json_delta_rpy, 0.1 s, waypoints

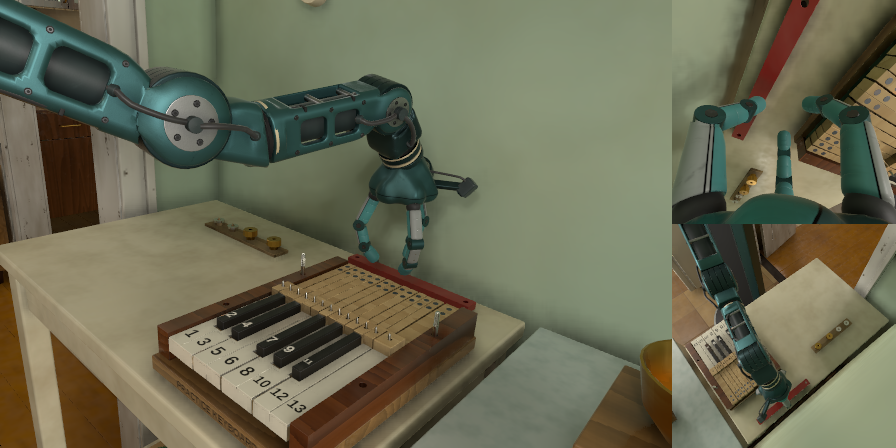R 561 426 59, 0 1 -100, -62 -79 -1, 50, tips 0 -33 153, 29 17 153, -29 16 152. Base. Camera 513 -300 358, -6 94 -33, 99 8 6

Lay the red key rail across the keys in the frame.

{"arm": {"position": {"x": 0.2, "y": 0.1, "z": -0.4}, "grip": 0.35, "thumb": {"thumb_x": 0.0, "thumb_y": -16.0, "thumb_z": 1.0}, "index": {"index_x": -5.0, "index_y": -3.0, "index_z": 1.0}, "middle": {"middle_x": 5.0, "middle_y": -3.0, "middle_z": 1.0}}}
